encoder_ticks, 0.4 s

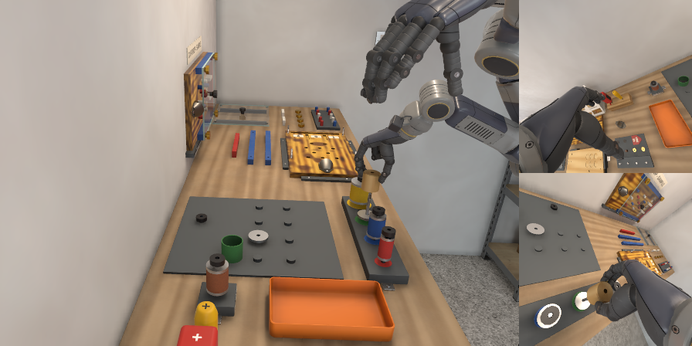R joints 35 -21 -30 133 -39 -88 45, 302 -297 147, -1 0 -100, 48 -88 0, 36, tips 15 22 124, 24 73 125, 6 73 125, -10 43 56, -22 41 51. L joints -59 92 53 97 -74 -97 -33, 506 106 459, 0 0 -100, -100 0 0, 96, tips 15 12 123, 21 -106 124, 4 -106 125, -13 -107 122, -28 -104 102. Torso joints 736. Base. Camera 821 569 574, -24 -88 -41, -97 24 4
2444,1810,1709,3556,1606,1042,2556,36,15,22,124,24,73,125,6,73,125,-10,43,56,-22,41,51,1381,3099,2647,3150,1201,948,1677,96,15,12,123,21,-106,124,4,-106,125,-13,-107,122,-28,-104,102,736,0,0,2048

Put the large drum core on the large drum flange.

2439,1784,1722,3537,1603,1083,2571,21,16,35,121,23,66,124,6,66,123,-10,43,56,-21,41,51,1381,3099,2647,3150,1201,948,1677,96,15,12,123,21,-106,124,4,-106,125,-13,-107,122,-28,-104,102,736,0,0,2048
